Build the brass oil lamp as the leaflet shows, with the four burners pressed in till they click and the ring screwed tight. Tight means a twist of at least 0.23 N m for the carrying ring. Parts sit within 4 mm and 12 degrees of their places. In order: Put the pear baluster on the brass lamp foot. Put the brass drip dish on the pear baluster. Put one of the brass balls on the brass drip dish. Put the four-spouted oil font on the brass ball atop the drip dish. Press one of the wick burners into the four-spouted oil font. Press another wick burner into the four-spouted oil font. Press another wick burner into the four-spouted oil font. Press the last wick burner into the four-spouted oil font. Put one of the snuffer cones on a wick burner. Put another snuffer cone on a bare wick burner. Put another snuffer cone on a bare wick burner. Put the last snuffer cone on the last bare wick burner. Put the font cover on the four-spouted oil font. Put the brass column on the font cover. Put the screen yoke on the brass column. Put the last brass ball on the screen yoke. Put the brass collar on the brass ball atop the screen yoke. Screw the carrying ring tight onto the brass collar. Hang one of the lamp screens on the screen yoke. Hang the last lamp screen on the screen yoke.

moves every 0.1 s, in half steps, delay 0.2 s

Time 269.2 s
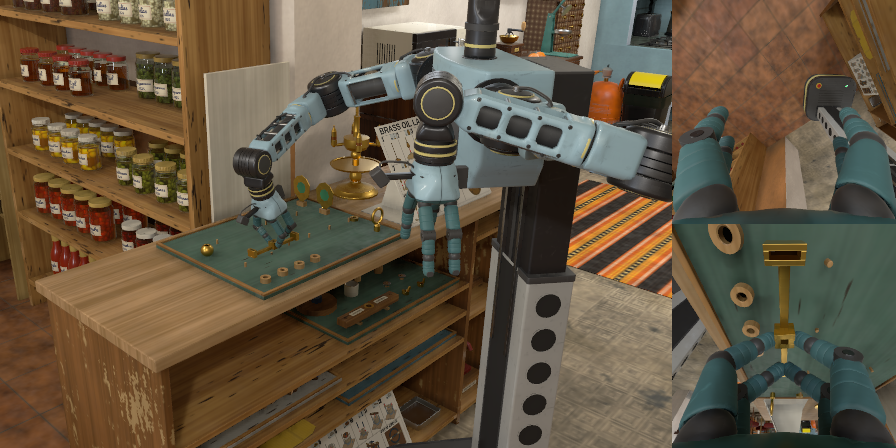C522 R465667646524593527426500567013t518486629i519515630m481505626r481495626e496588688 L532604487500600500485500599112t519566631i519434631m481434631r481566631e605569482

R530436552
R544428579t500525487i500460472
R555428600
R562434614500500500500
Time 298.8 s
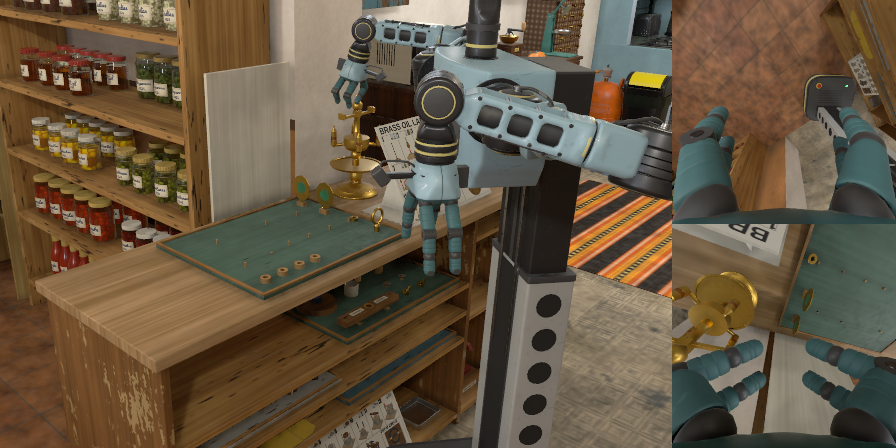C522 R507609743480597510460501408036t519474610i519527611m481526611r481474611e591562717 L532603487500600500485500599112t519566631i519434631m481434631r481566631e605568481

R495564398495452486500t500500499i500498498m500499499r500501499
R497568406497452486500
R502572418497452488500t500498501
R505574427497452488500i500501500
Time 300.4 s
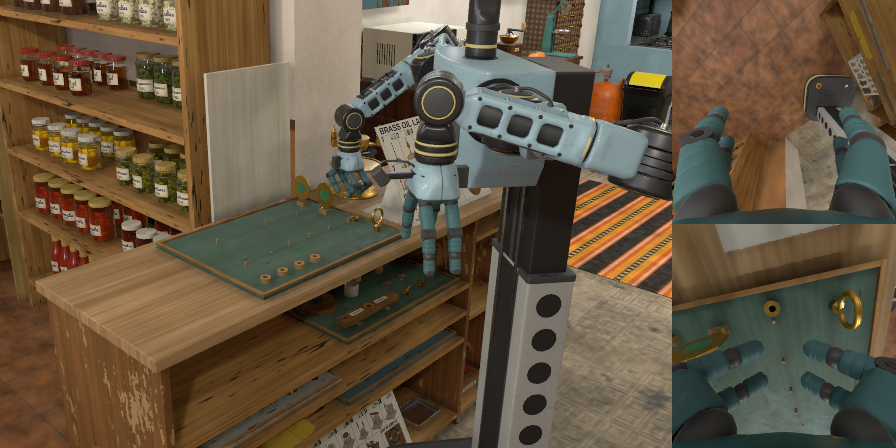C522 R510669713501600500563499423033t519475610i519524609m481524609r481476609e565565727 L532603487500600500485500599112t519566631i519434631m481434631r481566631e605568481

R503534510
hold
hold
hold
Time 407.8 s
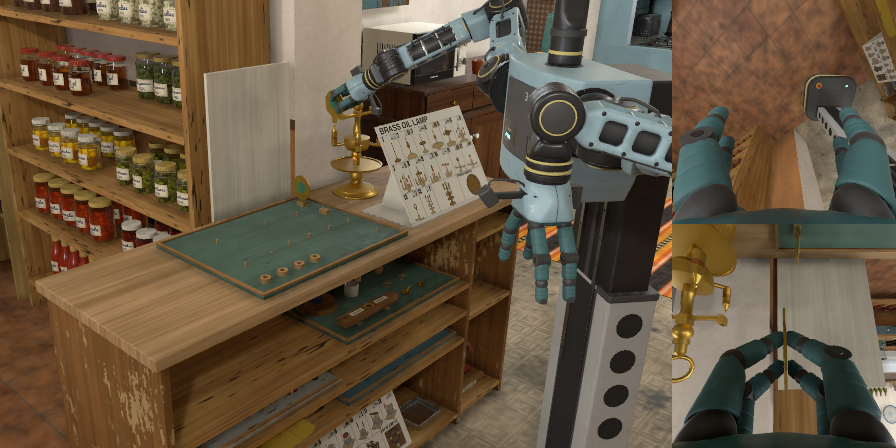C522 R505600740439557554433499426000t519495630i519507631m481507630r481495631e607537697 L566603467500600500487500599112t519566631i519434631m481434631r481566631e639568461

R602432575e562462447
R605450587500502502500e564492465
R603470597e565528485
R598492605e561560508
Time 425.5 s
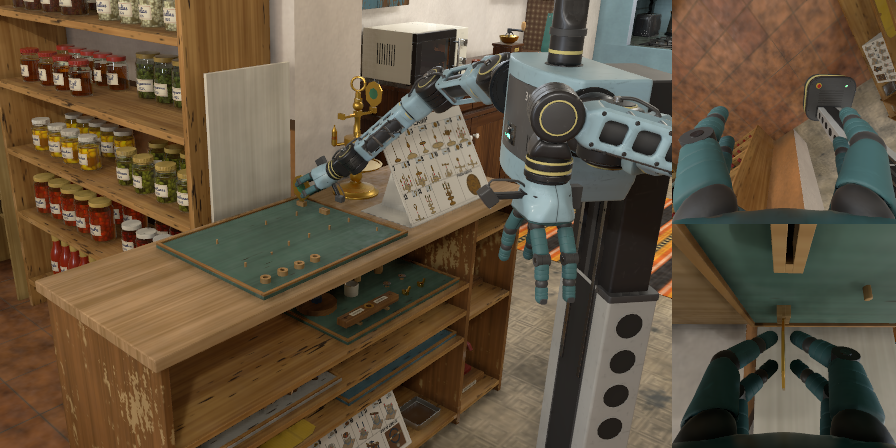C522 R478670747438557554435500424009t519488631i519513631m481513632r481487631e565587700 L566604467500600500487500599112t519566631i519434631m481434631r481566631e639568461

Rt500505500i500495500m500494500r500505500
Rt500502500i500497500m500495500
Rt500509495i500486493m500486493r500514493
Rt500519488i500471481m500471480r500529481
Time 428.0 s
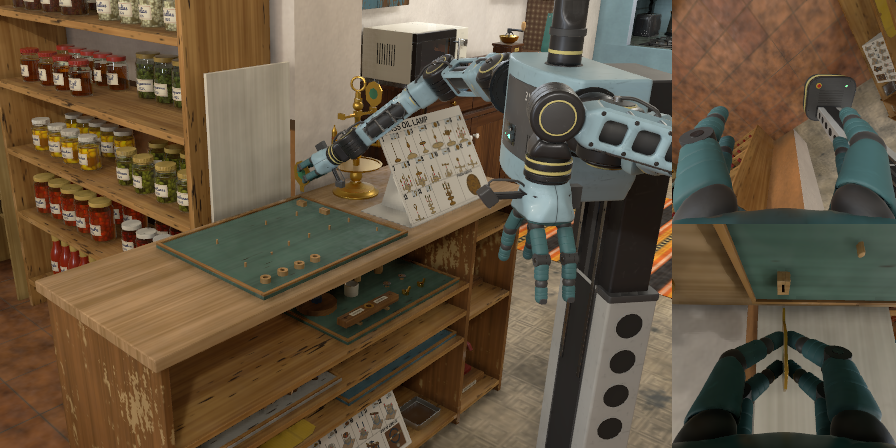C522 R478659747438557554435500424000t519495630i519507631m481506631r481494630e570580703 L565604467500600500487500599112t519566631i519434631m481434631r481566631e639568461

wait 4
R502496498
hold
hold
hold
R506474502
R510450505
R513414519500502500500
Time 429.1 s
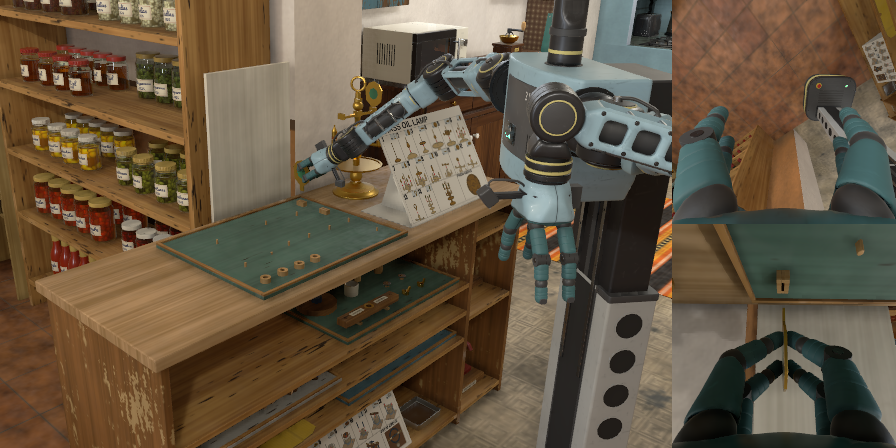C522 R478659747438557553435500424000t519495630i519507630m481506631r481494630e570579703 L565603467500600500487500599112t519566631i519434631m481434631r481566631e639568461

R518390533
R525374542500504500500
R533368546500504500500e567450515
R546368547500504502500e575450509
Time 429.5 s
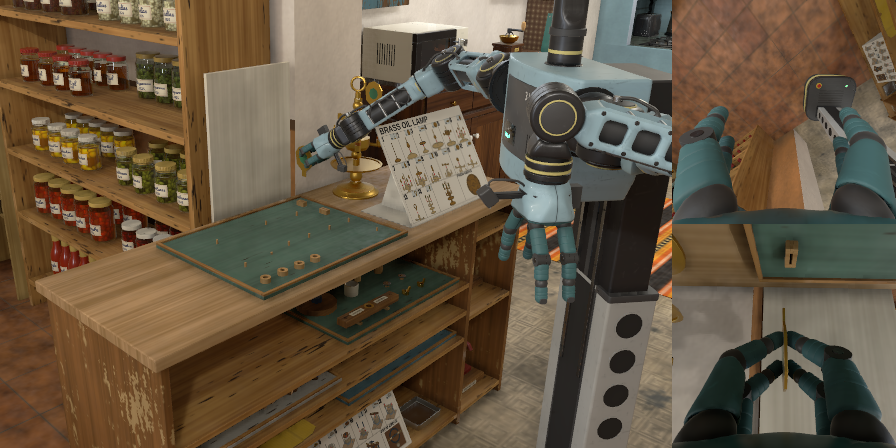C522 R481643751439558554434500425000t519495630i519507630m481506631r481494630e578572706 L566603467500600500487500599112t519566631i519434631m481434631r481566631e639568461

R560372546500504502500e579454506
R571378545
R582384546500504500500
R588392550
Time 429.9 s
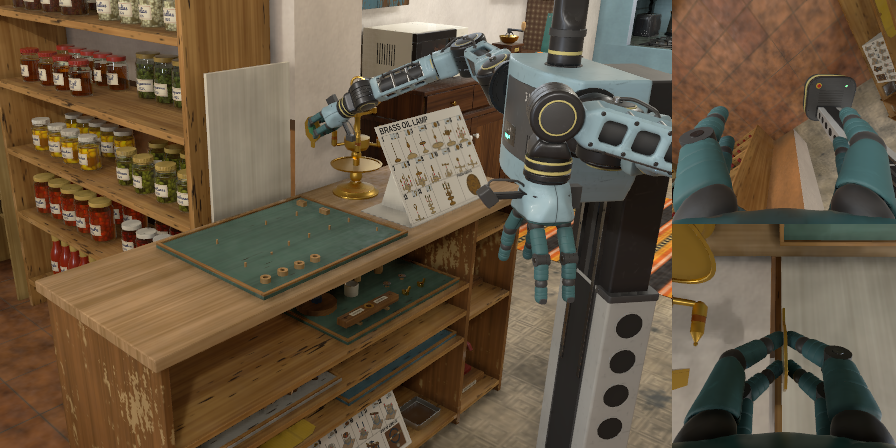C522 R489623759440557556432500427000t519495630i519507630m481506631r481494630e590564707 L565603467500600500487500599112t519566631i519434631m481434631r481566631e639568461

R590400554498504500500
R582418554
R568436555500502502500t500524485m500462466r500537468
R544464547500502502500
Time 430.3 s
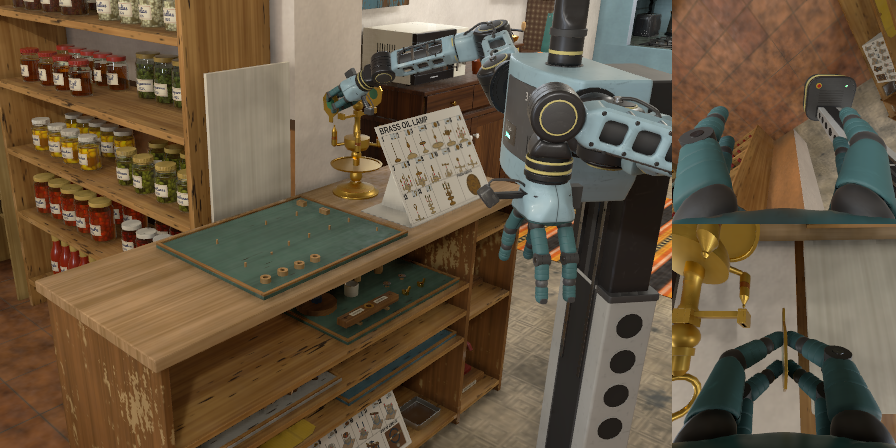C522 R502607767441558556431499428000t519495630i519507630m481506631r481494630e602555705 L566603467500600500487500599112t519566631i519434631m481434631r481566631e639568461

R519484541
R504498524500502500500
hold
hold
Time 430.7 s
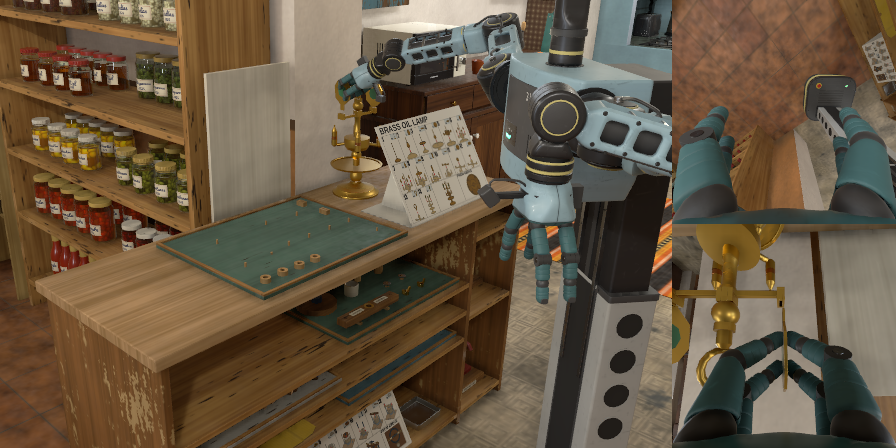C522 R507603774441558557430499428000t519495630i519507630m481506631r481494630e603553704 L566603467500600500487500599112t519566631i519434631m481434631r481566631e639568461

hold
hold
hold
hold
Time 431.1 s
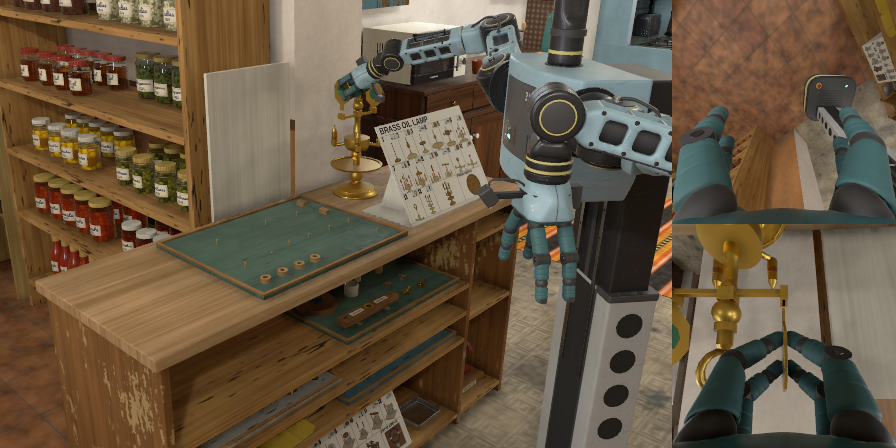C522 R507604774441558557430499429000t519495630i519507630m481506631r481494630e603553704 L566603467500600500487500599112t519566631i519434631m481434631r481566631e639568461

R502498500
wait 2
R502500498
R500504498
R500506498
R500506500
R502504500
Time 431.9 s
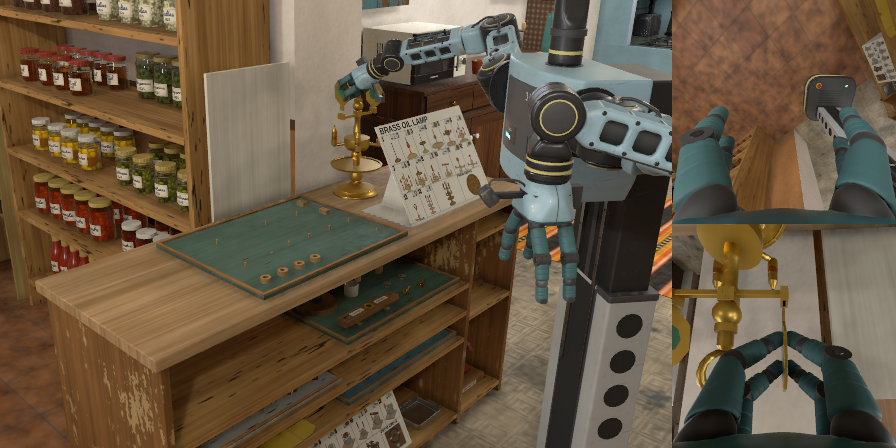C522 R507604774441558557430499429000t519495630i519507630m481506631r481494630e603553704 L566603467500600500487500599112t519566631i519434631m481434631r481566631e639568461

R502504498
hold
Rt500523486
hold
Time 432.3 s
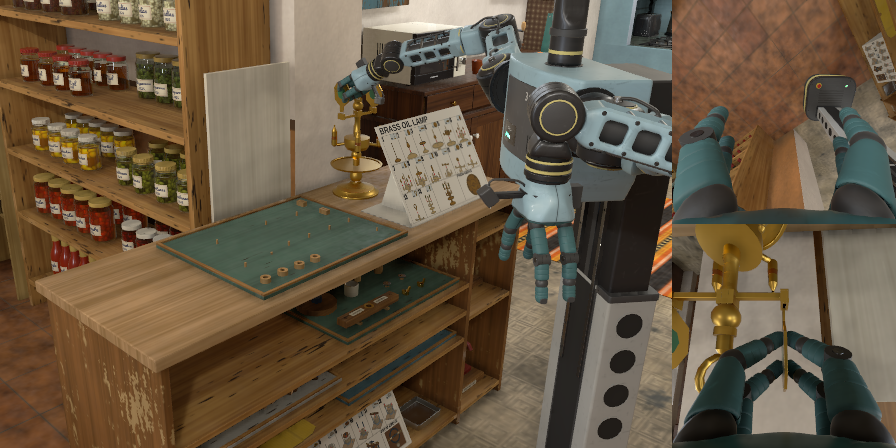C522 R507605775441558557430499429000t519495630i519507630m481506631r481494630e602554704 L566603468500600500487500599112t519566631i519434631m481434631r481566631e639568461

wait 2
R500500498
hold
R500502498
R502504498
R502506498
hold
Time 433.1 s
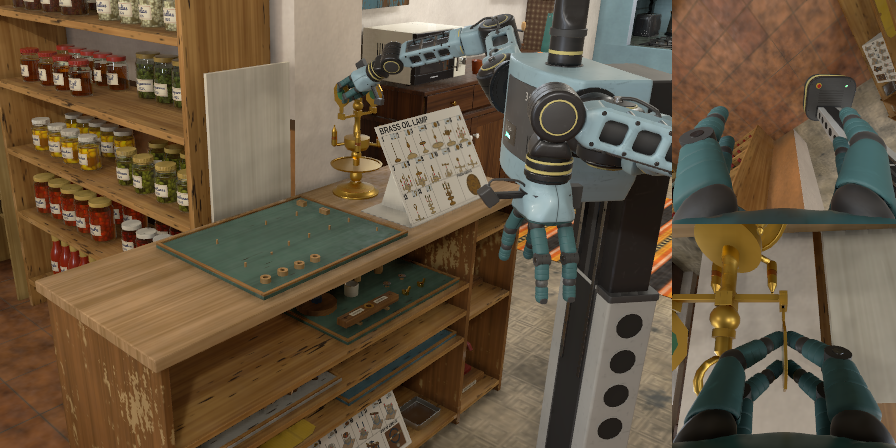C522 R507606774441558557430499429000t519495630i519507630m481506631r481494630e602554705 L566603468500600500487500599112t519566631i519434631m481434631r481566631e639568461

R502504498
hold
hold
hold
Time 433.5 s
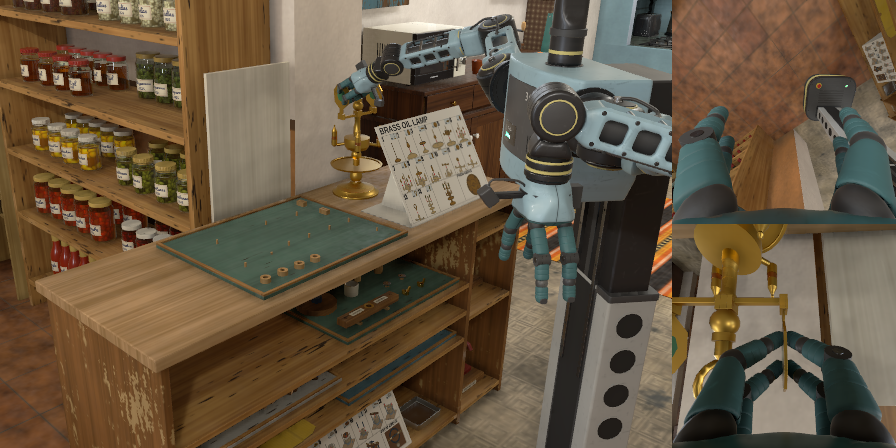C522 R507607774442558557430499429000t519495630i519507630m481506631r481494630e602554705 L566603468500600500487500599112t519566631i519434631m481434631r481566631e639568461

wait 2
R502504498
R502510498
R502514498
R502514498
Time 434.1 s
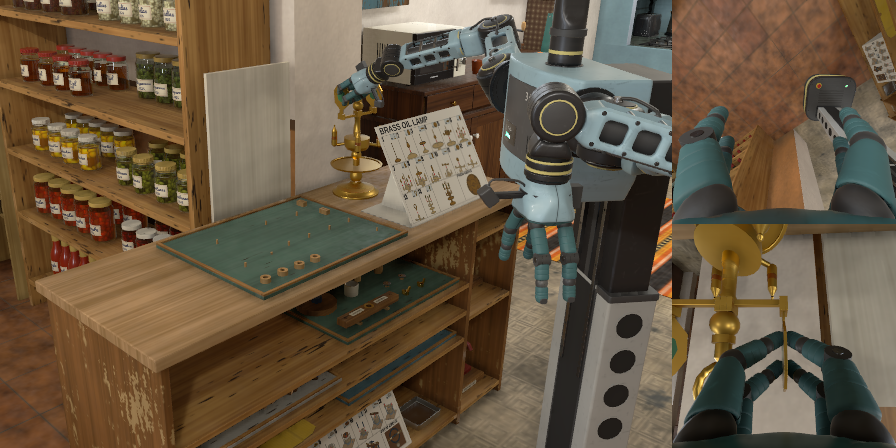C522 R507608774441558557430499429000t519495630i519507630m481506631r481494630e602554705 L566603467500600500487500599112t519566631i519434631m481434631r481566631e639568461

R502510498
hold
hold
hold
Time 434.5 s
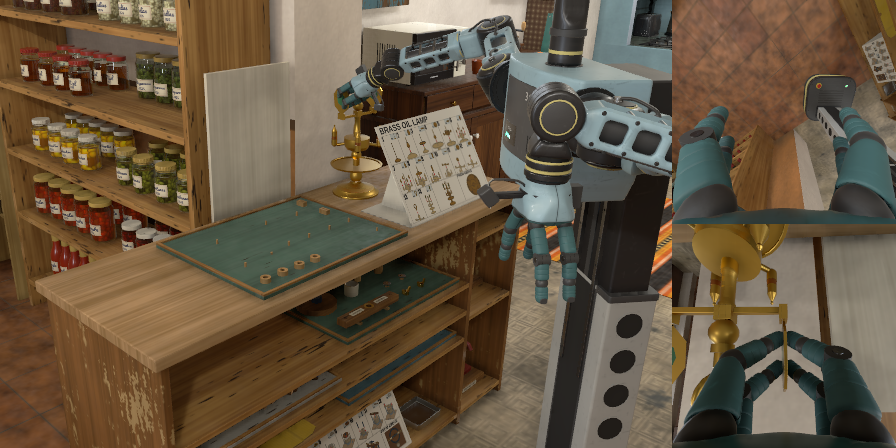C522 R507610774441558557430499429000t519495630i519507630m481506631r481494630e602555705 L566603468500600500487500599112t519566631i519434631m481434631r481566631e639568461

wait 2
Rt500518490i500469478m500469476r500531477
R502498500t500506497i500488494m500488494r500512494
Rt500499500i500501500m500501500r500499500
Rt500497500i500503500m500503500r500497500
Rt500496500i500505500m500504500r500495500
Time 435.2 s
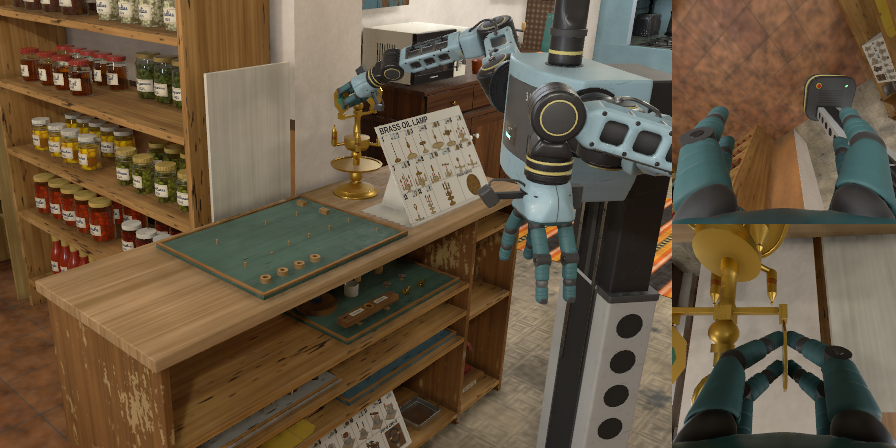C522 R507610774441557557430499429000t519494630i519507630m481507631r481493630e602555705 L566603467500600500487500599112t519566631i519434631m481434631r481566631e639568461

R504494496t500486500i500514500m500514500r500486500
R513484487i500512500m500513500
R526472474i500508500m500509500r500492500e539488489
R541460459t500497501
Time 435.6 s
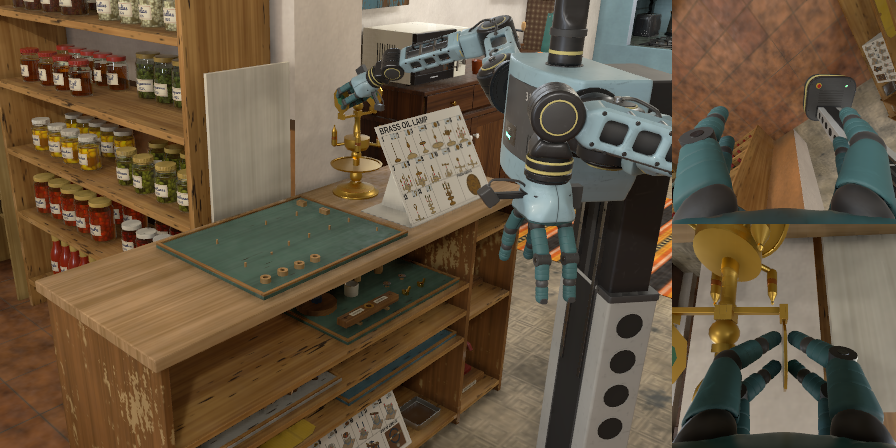C522 R507609774441558557430499429017t519484630i519517631m481516631r481484631e602554705 L566603467500600500487500599112t519566631i519434631m481434631r481566631e639568461

R550452450
R556448446
R554450446500500502500
R545458455
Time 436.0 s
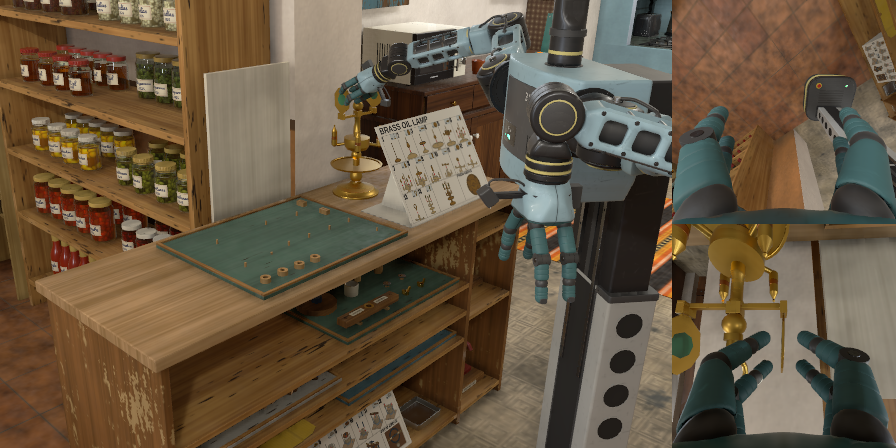C522 R513603768442557557430499429027t519478631i519522631m481521631r481479631e612551701 L566603467500600500487500599112t519566631i519434631m481434631r481566631e639568461

R534468465500500500500
R520482478
R509492489
hold
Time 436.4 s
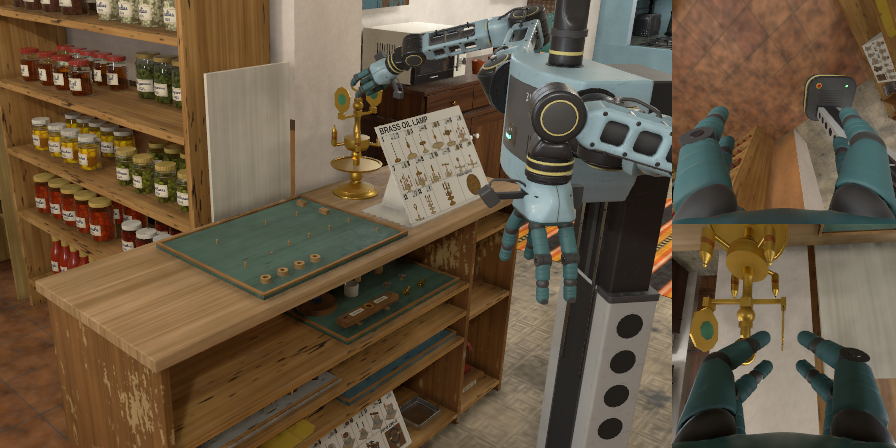C522 R520597762441557558429499429027t519478631i519522631m481522631r481479631e619547697 L566603467500600500487500599112t519566631i519434631m481434631r481566631e639568461

hold
hold
hold
hold
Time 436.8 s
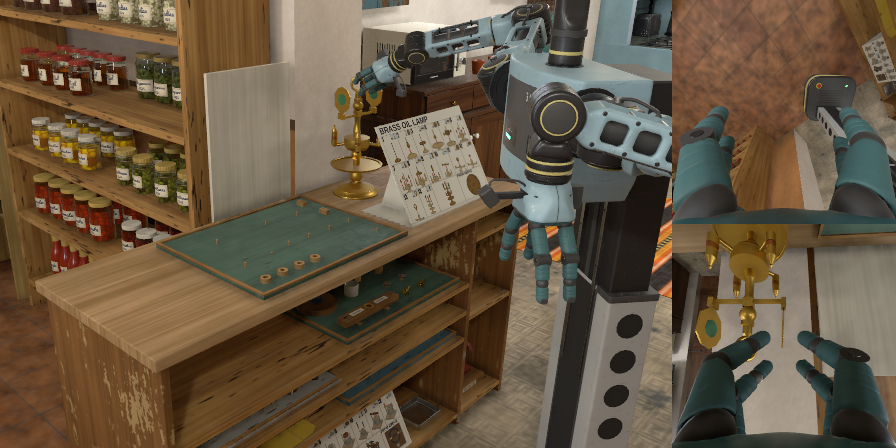C522 R521596760442557558429499429027t519478631i519522631m481522631r481479631e620546696 L566603467500600500487500599112t519566631i519434631m481434631r481566631e639568461

R500498500
hold
hold
R500500500
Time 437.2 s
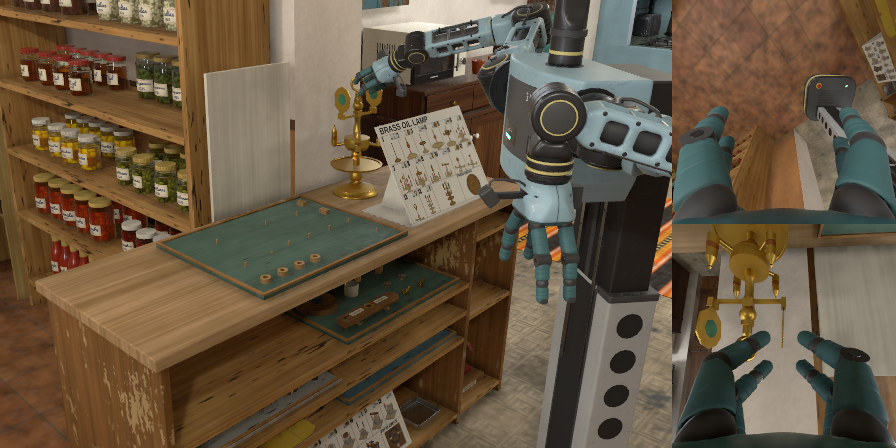C522 R521596760442557558429499429027t519478631i519522631m481522631r481479631e620546696 L566603467500600500487500599112t519566631i519434631m481434631r481566631e639568461

hold
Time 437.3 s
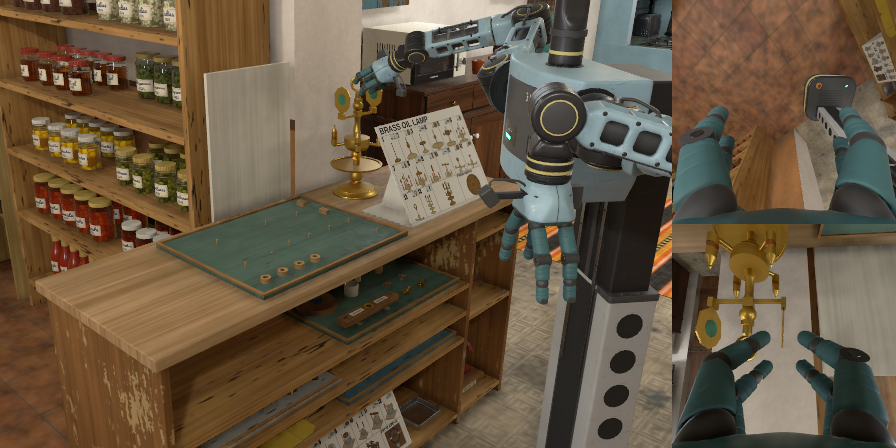C522 R521596760442557558429499429027t519478631i519522631m481522631r481479631e620546696 L566603467500600500487500599112t519566631i519434631m481434631r481566631e639568461

hold
hold
hold
hold
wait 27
done
